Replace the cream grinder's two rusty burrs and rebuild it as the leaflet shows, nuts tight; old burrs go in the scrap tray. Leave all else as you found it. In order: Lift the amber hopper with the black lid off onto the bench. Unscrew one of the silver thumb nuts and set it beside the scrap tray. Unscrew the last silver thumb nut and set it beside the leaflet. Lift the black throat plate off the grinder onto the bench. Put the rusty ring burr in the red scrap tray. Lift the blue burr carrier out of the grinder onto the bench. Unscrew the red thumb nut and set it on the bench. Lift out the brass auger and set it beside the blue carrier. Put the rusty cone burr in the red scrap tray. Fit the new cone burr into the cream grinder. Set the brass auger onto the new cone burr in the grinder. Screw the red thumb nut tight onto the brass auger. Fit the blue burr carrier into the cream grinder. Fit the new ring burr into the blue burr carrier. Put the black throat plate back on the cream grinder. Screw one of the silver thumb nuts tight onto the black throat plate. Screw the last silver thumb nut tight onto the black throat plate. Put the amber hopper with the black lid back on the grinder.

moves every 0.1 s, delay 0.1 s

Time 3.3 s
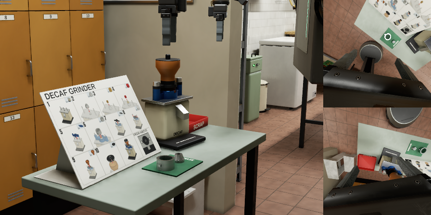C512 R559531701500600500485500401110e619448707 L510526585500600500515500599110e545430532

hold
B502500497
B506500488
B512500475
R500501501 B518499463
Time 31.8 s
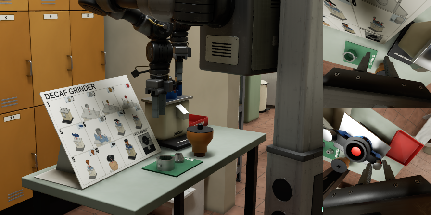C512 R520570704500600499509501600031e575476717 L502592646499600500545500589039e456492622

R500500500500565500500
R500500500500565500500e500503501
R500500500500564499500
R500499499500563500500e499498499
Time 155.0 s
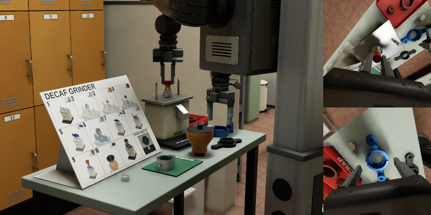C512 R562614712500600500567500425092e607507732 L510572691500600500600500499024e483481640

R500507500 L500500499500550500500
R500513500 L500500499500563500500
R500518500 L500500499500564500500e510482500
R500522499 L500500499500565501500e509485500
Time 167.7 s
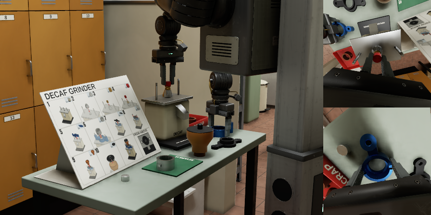C512 R562626712500600500567500425074e605516730 L510572692500600500402500478024e488473640

L500500499500565500500e500500500
L500500499500565500500e500501500
L500500499500565500500e500501500
L500500499500565500500e501499500
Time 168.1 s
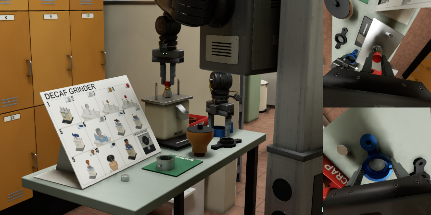C512 R562626712500600500567500425074e605516730 L510572691500600500416500554024e488473640

L500500499500565500500e501499500
L500500499500565500500e500500500
L500500499500561500510
L499500499500540500507
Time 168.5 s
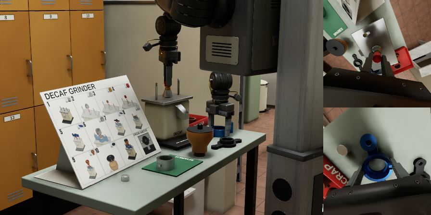C512 R562626712500600500567500425074e605516730 L510572691500600500500500600024e488472640

L499499499500517500500
L500499500
L500499500500496500500
L500500500500475500500
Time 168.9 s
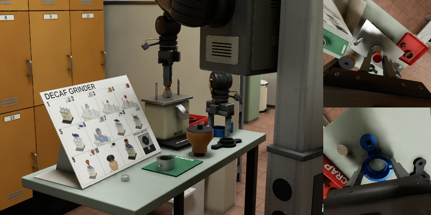C512 R562626712500600500567500425074e605516730 L510572691500600500524500597031e489471640

L500500500500452500500
L500500500500438500500
L500500500500436500500
L500500500500436500500
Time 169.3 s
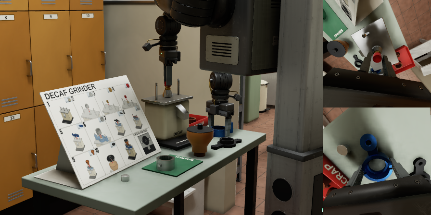C512 R562626712500600500567500425074e605516730 L510572691500600500460500592031e486477640

L500500499500436500500
L500500499500436500500
L500500499500436500500e497507500
L500500500500436500500e500500500
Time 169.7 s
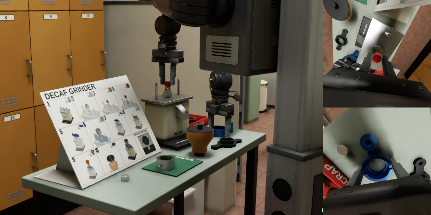C512 R562626712500600500567500425074e605516730 L510572691501600500404501526031e483483640

L500499500500436500500e500500500
L501499499500436500500e501501501
L500500499500436500500e500500500
L500500499500436500500e501501501
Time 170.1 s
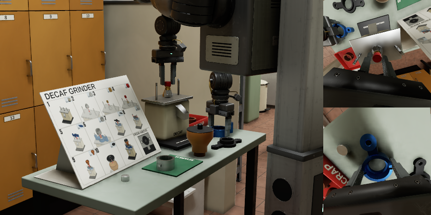C512 R562626712500600500567500425074e605516730 L510572691500600500419500441031e483482640

L500500499500436500500e500500500
L500500500500435500500e502499501
L500500500500435500500e502500501
L500499500500436500500e501499500
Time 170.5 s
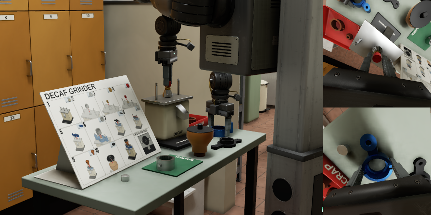C512 R562626712500600500567500425074e605516730 L510572691500600500495500400031e483482640

L500499499500437499500e500499500
L500500499500436499500e500499500
L500500499500435500500e500500500
L500500499500436500500e501501501
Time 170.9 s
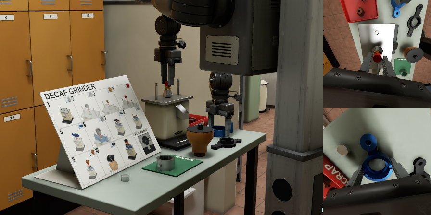C512 R562626712500600500567500425074e605516730 L510572691500600500575500433031e483482640

L501499500500439500487e501502501
L500500500500460500500
L500500499500483500500
hold
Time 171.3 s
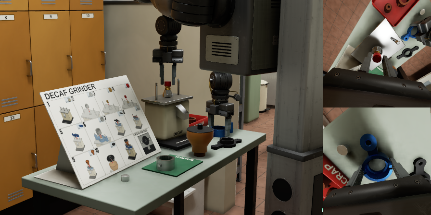C512 R562626712500600500567500425074e605516730 L510572691499600500600501495024e483483640

hold
hold
L500500499500525499491e503492500
L500500499500549500500
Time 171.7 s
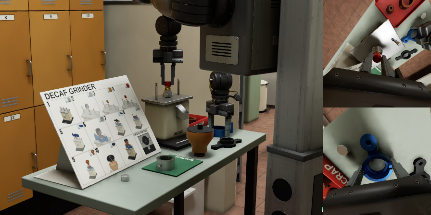C512 R562626712500600500567500425074e605516730 L510572691500600500599500486024e483482640

L500500499500562500500
L500500499500563500500
L500500499500564500500e509482500
L500500499500563500500
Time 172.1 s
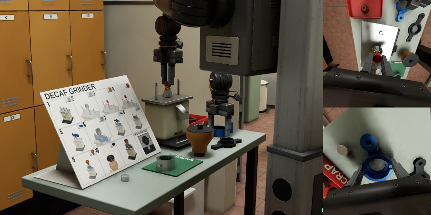C512 R562626712500600500567500425074e605516730 L510572691500600500553500415024e486476640

L500500499500563501500e507491501
L500500499500563501500e503496500
L500500499500563500500e502497500
L500500499500563500500e501499500
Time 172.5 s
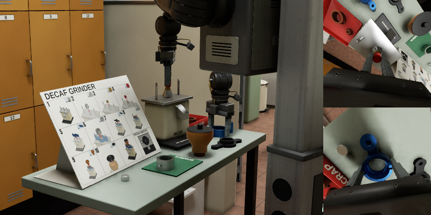C512 R562626712500600500567500425074e605516730 L510572691500600500479500402024e487473640

L500500500500563500500e499502500
L500500500500563500500e499502500
L500500500500563500500e499502500
L500500500500564500500e501499500
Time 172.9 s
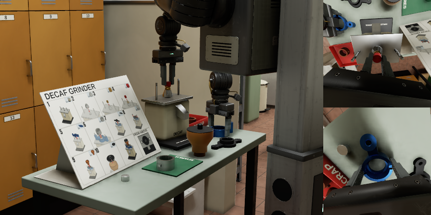C512 R562626712500600500567500425074e605516730 L510572691500600500411500454024e488473640

L500500500500563500500e501499500
L500500500500564500500e500500500
R500499500 L500500500500564500500e499502500
L500500500500563500500e501499500
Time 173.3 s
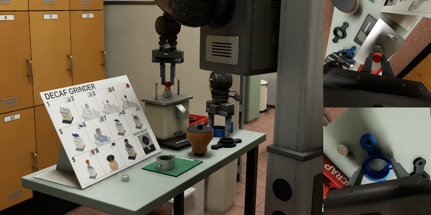C512 R562626712500600500567500425074e605516730 L510573691500600500408500539024e488473640

L500500500500563500500e501499500
L500500500500563500500e499499499
L500500499500564500500e498501499
L500500499500562500500e500500500
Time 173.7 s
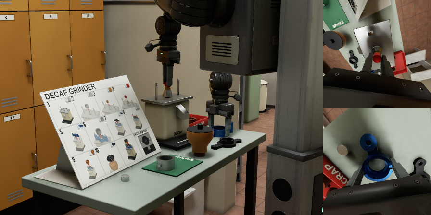C512 R562626712500600500567500425074e605516730 L510573691500600500481500598024e488473640

L500500499500557500500
L500500499500547500500
L501500499500530500500
hold
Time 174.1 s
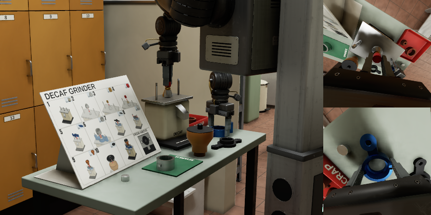C512 R562626712500600500567500425074e605516730 L510573691499600500543500590024e489471640

hold
hold
hold
L499500500500500500515
hold
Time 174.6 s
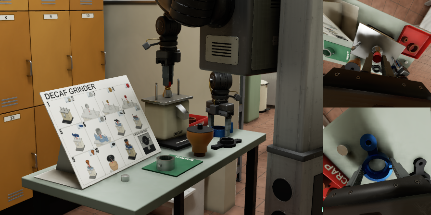C512 R562626712500600500567500425074e605516730 L510573691500600500546500589024e490471640

hold
hold
R500497500 L501498499
R500490500 L501490499
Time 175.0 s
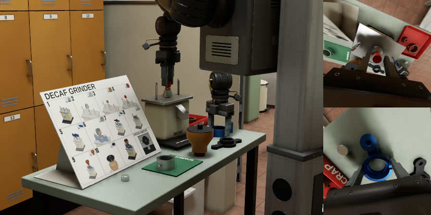C512 R562626712500600500567500425074e605516730 L510573691500600500546500589039e490471640

R500479499e500483503 L500481498500500500536
R499464497 L499474491500496500500
R498452495 L499472480500490500500
R495445491 L499481464500482500500
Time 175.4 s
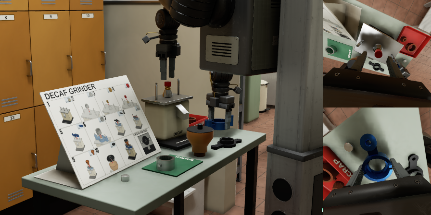C512 R562616712499600500566501425074e606510731 L510565689500600500542500591065e489466638

R493444487 L499493450500475499500
R489445483500499499500e489460498 L498505443500472499500
R486447480499498499500e484460495 L498513443500471500500
R481449477500498499500e481462494 L498519444499472500500
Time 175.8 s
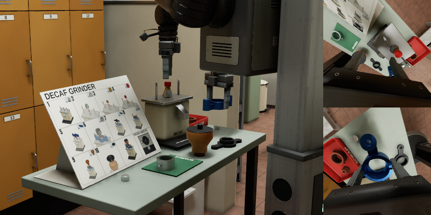C512 R558592705500600500567500426074e604492731 L509564667500600501505499600075e473462628

R479452476500498500500e477465490 L499523446499472500500
R474455474500497500500e472467487 L499527447499473500500
R469458474500497500500e469469484 L499529449500474500500
R463462476500497500500e466472481 L498533451500475499500
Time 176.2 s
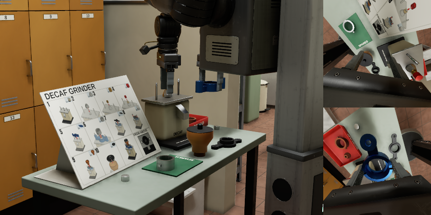C512 R548574696499600501570501428074e593478727 L508574646499600500467500595075e463470624

R459466479500497500500e465475478 L499535453499476499500
R453471485500496500500e465479477 L499538455499477500500
R450477490499496500500e465485476 L499540458500479500500
R448485497499496500500 L499542460500480500500
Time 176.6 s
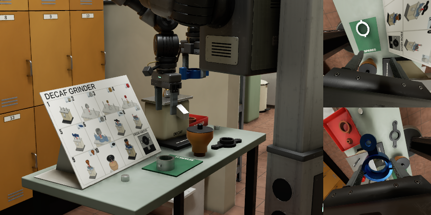C512 R532563690500600500573500432074e582471720 L508587630500600500442500582075e459480623

R449492502500497500500 L499544462500480500500e489555495
R457502505501497501500 L499545465500482500500e488563487
R468509506 L500545468500484500500e486569478
R482513505 L500538474500487500500e490558476
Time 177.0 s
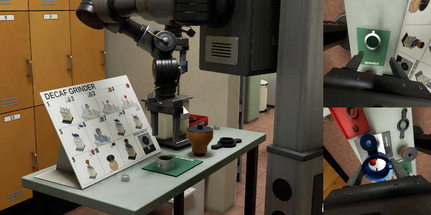C512 R512562691500600500576500435074e567471710 L507608614501600500421500561075e453509618

R493513503 L500527483500491501500e494539483
R499508502 L500514492e497517493
hold
L501500500500500500500
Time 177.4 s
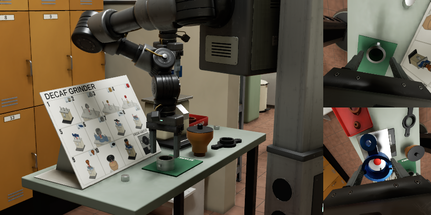C512 R510566692500600500576501435074e565474709 L507615609500600500416500555075e452519614

hold
R500499499
hold
hold
